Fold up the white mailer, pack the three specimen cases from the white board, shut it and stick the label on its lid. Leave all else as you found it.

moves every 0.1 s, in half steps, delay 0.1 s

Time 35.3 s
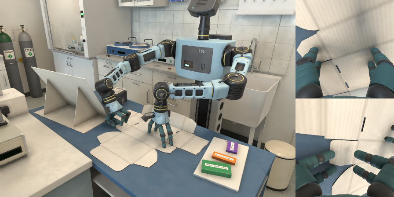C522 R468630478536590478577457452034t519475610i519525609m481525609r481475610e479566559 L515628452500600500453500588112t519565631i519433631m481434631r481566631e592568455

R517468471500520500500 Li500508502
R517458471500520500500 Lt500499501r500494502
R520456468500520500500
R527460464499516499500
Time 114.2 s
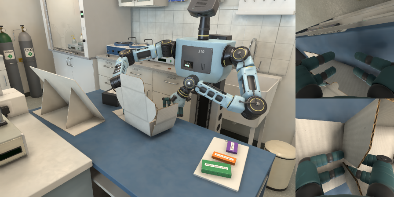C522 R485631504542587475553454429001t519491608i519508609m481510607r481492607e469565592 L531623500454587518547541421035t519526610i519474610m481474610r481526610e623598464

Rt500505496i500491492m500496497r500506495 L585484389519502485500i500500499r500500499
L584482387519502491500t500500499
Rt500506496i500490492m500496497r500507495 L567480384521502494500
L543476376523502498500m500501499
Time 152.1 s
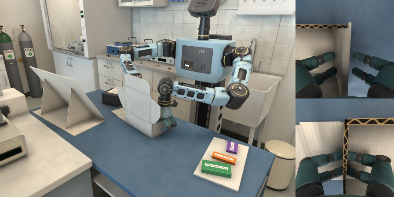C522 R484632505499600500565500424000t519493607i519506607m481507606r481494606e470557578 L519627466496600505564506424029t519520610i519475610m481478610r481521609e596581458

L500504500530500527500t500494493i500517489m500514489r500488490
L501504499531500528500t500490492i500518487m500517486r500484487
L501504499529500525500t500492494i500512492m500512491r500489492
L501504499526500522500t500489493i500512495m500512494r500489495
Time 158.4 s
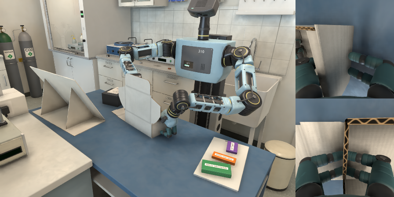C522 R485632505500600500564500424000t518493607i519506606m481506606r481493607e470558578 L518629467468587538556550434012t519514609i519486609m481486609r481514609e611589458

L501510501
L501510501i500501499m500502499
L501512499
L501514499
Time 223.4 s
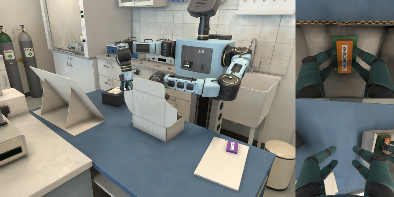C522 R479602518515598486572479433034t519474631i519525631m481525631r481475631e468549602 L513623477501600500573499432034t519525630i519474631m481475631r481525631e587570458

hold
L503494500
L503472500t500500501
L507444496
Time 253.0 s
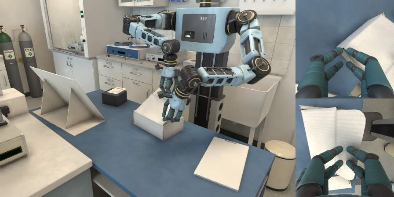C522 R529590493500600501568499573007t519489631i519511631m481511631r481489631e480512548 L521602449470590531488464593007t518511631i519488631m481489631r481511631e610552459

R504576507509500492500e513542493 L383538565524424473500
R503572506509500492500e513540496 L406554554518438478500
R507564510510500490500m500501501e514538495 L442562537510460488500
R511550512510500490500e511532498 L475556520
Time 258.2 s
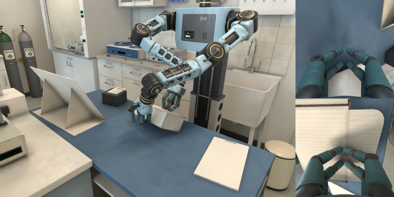C522 R528612494459584464562554556005t519487630i519508628m481509628r481488630e492524539 L490610460473590534445457571007t518511631i519488631m481489631r481512631e571539475

Ri500510503m500511503
Rt500497502i500509503m500509503
Rt500497501m500508502 L504496502
hold
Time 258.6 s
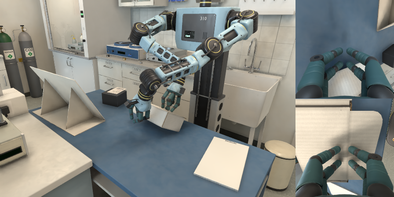C522 R528611494461586466564552557016t519484632i519516631m481517631r481484631e491523539 L489607459473590533445457572007t518511631i519488631m481489631r481512631e568535476

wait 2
Rm500503501
R500500500
Rt500499500m500502501
Rm500501501
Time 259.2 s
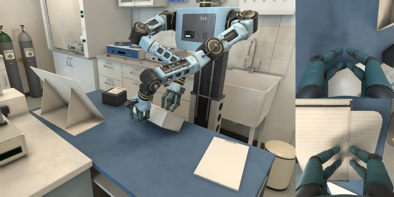C522 R528611494462586466564551557019t519482632i519517631m481519632r481484631e491523539 L489607459473591533445457572007t518511631i519488631m481489631r481512631e568535475

Rm500500501
Rt500501500i500502501m500499501
R501502501500500500500t500500499i500504500m500500501r500498500
R499504499503500497500i500503500m500500499
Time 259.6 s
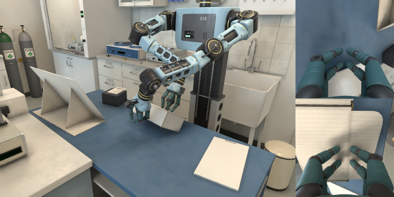C522 R528611494462586466564551557020t519483631i519519632m481519632r481484631e491522539 L489607459473590533445457572007t518511631i519488631m481489631r481512631e568535475

R494504497507500493500t500499500
R489502491512500486500i500499499
R482500487516500479500i500499500
R478498482522500474500i500499500m500501500
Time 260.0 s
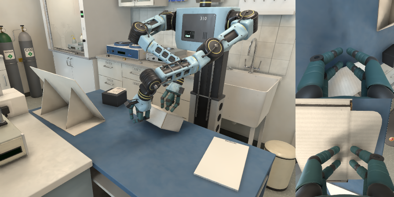C522 R528611493464588469565547559022t519482631i519520631m481519631r481482631e490522540 L489607459473590533445457572007t518511631i519488631m481489631r481512631e568535475

R475498479527500470500t500501500i500499500m500501500
R471500478527500467500
R471502478527500467500t500502500m500501501
R475504479524500470500i500500501
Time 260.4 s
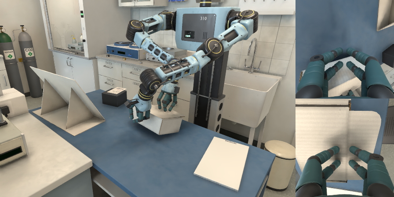C522 R524609490480596483572526565021t519481631i519518630m481517630r481482631e486519543 L489607459473590533445457572007t518511631i519488631m481489631r481512631e568535475

R478506482521500472500t500502500
R482508487518500478500
R486508488515500481500m500503501
R489508491512500486500i500502502m500504502
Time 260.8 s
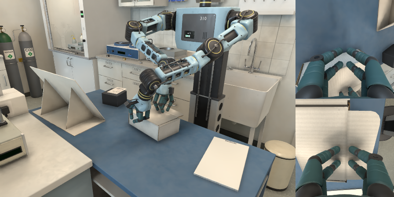C522 R521609488493600494574509567018t519482631i519516630m481516630r481482631e484520546 L489607459473591533445457572007t518511631i519488631m481489631r481512631e568535475

R492510494509500489500i500503502
R493510495506500492500t500499500m500505502
R494510497505500493500m500504501
hold
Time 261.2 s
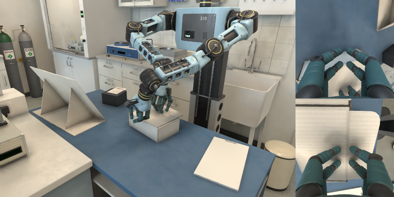C522 R519609486501600500575499567018t519484630i519518632m481518632r481483631e484521546 L489607459473591533445457572007t518511631i519488631m481489631r481512631e568535475

Rt500497501
Rt500496501r500498501
R500510500500500500500t500495501i500499500m500499499r500497501
Rm500498499
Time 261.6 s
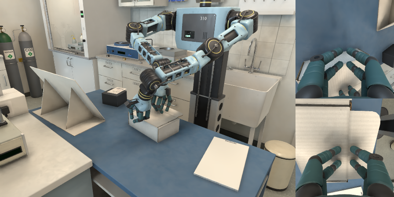C522 R519609486502600501575497567019t519485630i519520632m481520632r481484630e484522546 L489607459473591533445457572007t518511631i519488631m481489631r481512631e568535475

Rt500495502r500496502
Rt500495502
Ri500498499r500495502
Rt500494502
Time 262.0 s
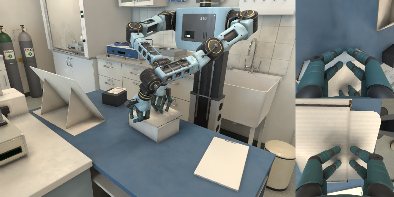C522 R519609486502600501575497567020t519484631i519519632m481519631r481484631e484522546 L489607459473591533445458572007t518511631i519488631m481489631r481512631e568535475

Ri500498499
Rr500494502
Ri500498500
R501506501t500493502i500499500
R504492504501502499500i500501500m500499500r500493502
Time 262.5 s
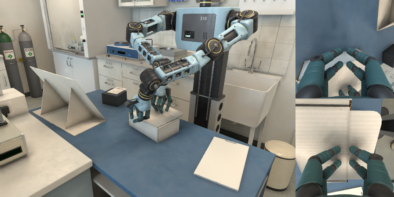C522 R519609486502600501575498566018t519483631i519517631m481519631r481484631e484522546 L489607459473591533445458572007t518511631i519488631m481489631r481512631e568535475

R507474507501504499500t500497501i500499500r500498501
R511450509t500507498i500490497m500490497r500510497e488472505
R515426513t500517494i500480492m500480492r500523491e486456505
R515410513500502503500t500522490i500471485m500471485r500532483
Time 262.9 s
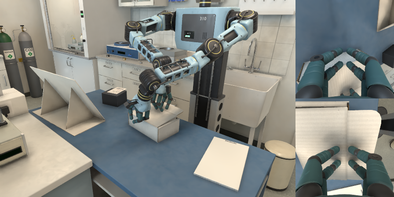C522 R520606486502600502576497565017t519482631i519515630m481516631r481483631e483520546 L488607458474590533445457572007t518511631i519488631m481489631r481512631e568535475

R510402510497500506500t500519490i500474484m500474484r500528483
R500404500t500514494i500481489m500479488r500522487
R489412491t500496502i500505503m500503502r500497502
R479426484t500503499i500494498m500492497r500508497
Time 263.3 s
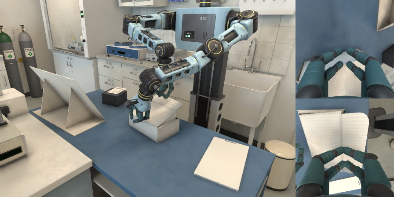C522 R521590488500600500576500565000t519493628i519503626m481506627r481495627e480512548 L489607459474591533445457572007t518511631i519488631m481489631r481512631e569536475

R472436488t500495503i500508504m500506503r500494503
R456438514t500498501i500503502m500502501r500499501
R437438544t500499501m500501501e459462562
R418448576i500499500m500499500e447464590
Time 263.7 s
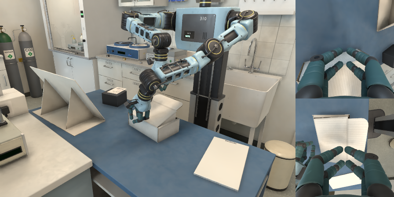C522 R517580486500600500576500565002t519489630i519507629m481509629r481492629e479507550 L488607458473590533445457572007t518511631i519488631m481489631r481512631e569536475

R410462591t500505498i500493497m500492497r500507497
R419478586t500508497i500488495m500488495r500512495
R438488568t500498501i500506502m500504502r500495502
R463494542t500497502
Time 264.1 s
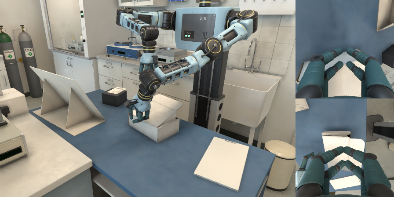C522 R502573499500600499576500565000t519492629i519504628m481507629r481495629e470502565 L488607459474591533445458572007t518511631i519488631m481489631r481512631e568535475

Rt500497502
hold
hold
hold
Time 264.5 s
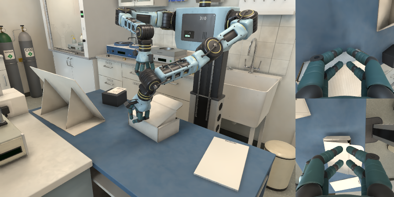C522 R498573503500600500576500565007t519488631i519511630m481511631r481489631e468502572 L488607459474591533445457572007t518511631i519488631m481489631r481512631e568535476

hold
R519506494501500499500 L513492517500502500500
R539514486503500497500 L522488529500504500500
R567526476506500495500 L526494531
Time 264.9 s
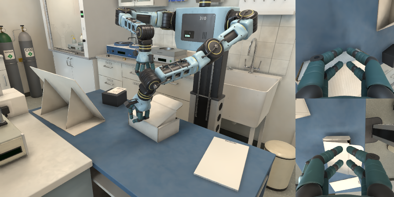C522 R499573503501600500576499565007t519488631i519511631m481511631r481489631e468502571 L489607460474591533445458572007t518511631i519488631m481489631r481512631e569536475

R588534468509500492500e528522427 L525504521500504500500
R600540464509500489500e537526416 L517514512
R605544463509500489500e543530417 L510516507
R602550468508500488500e547536421 L504516504
